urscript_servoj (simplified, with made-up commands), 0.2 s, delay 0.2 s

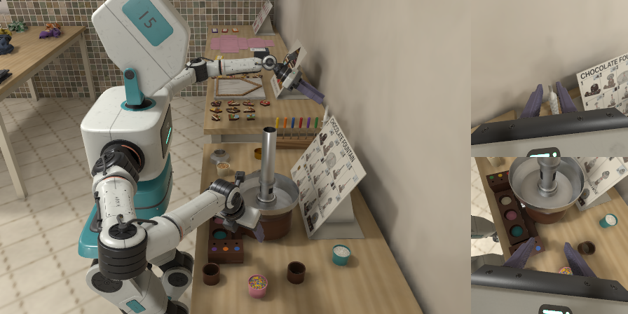R joints 114 75 -120 133 -88 51 -5, 387 -190 131, 25 43 -87, 87 -50 0, 78. L joints 96 64 -90 67 -68 39 -26, 714 445 292, 82 -28 -50, -32 -95 0, 35. Torso joints 329. Base. Camera 336 -1056 910, 1 86 -51, 100 -2 0
right: servoj([1.9843, 1.3132, -2.0954, 2.3230, -1.5388, 0.8898, -0.0833])
right: rq_move(99)
left: servoj([1.6750, 1.1137, -1.5679, 1.1607, -1.1802, 0.6857, -0.4511])
left: rq_move(184)
set_torso([0.329])
set_base([0.000, 0.000, 0.0000])

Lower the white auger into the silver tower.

left: servoj([1.6093, 1.0496, -1.5547, 1.0848, -1.1487, 0.6404, -0.5028])
